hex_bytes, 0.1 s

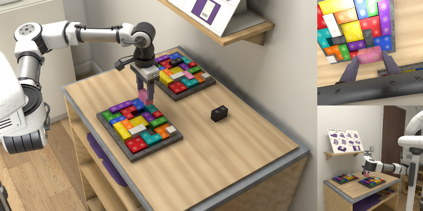R -44 831 1033, 0 100 1, -55 0 84, 54. Base. Camera 953, 0 65 76, 100 0 0

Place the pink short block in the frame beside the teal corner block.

8716F380880280280A9C1800800800
